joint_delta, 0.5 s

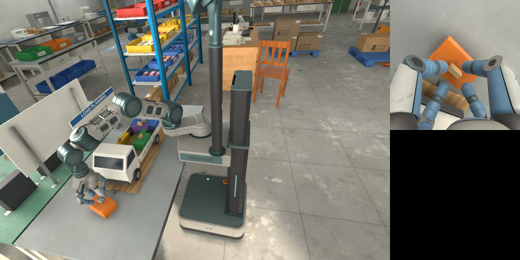R joints -24 -39 48 64 0 68 79, 435 513 99, 0 1 -100, 96 -26 0, 40, tips 0 -30 157, 29 0 157, 0 29 157, -29 0 157. Torso joints 573. Base. Camera -178 913 848, 23 -76 -61, -97 -23 -8

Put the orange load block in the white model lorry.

R504495521515501463500490t500504500i495500500m500495500r504500500 B500500500
